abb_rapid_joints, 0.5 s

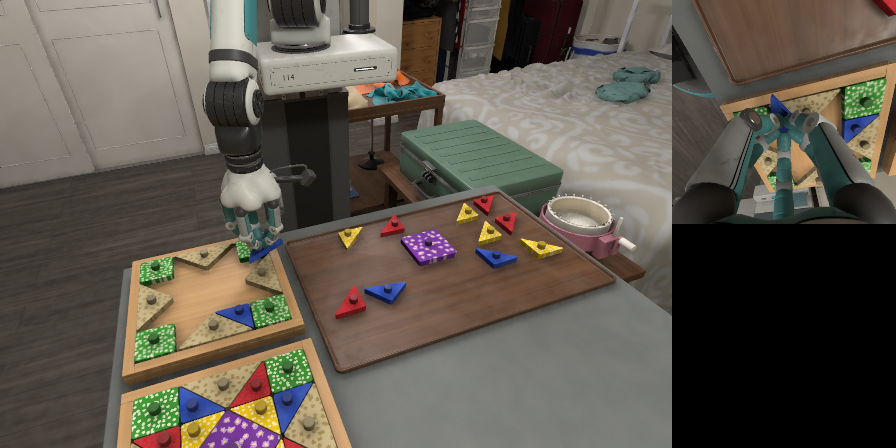R joints 22 38 113 1 29 40, 505 -176 86, 0 1 -100, 45 -89 -1, 10, tips 0 -13 146, 11 -4 147, 7 10 146, -7 10 147, -12 -4 147. Torso joints 712. Base. Camera 1124 -172 537, -80 18 -58, 25 97 -4
MoveAbsJ [22.0,38.0,112.9,1.2,29.2,40.4], vmax, fine, tool0;
g_MoveTo 9.8;
Set_thumb [0.0,-13.3,146.0];
Set_index [11.4,-3.6,147.1];
Set_middle [7.4,10.3,146.3];
Set_ring [-7.3,10.3,146.6];
Set_little [-12.1,-3.7,146.9];
Set_torso [711.7];
Set_base [0.0,0.0,0.0];

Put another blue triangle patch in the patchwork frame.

MoveAbsJ [25.5,40.1,110.7,0.0,29.2,21.1], vmax, fine, tool0;
g_MoveTo 0.0;
Set_thumb [0.0,-9.1,143.7];
Set_index [2.2,-0.5,142.2];
Set_middle [3.2,4.4,142.0];
Set_ring [-2.6,4.0,142.0];
Set_little [-3.6,-0.9,142.1];
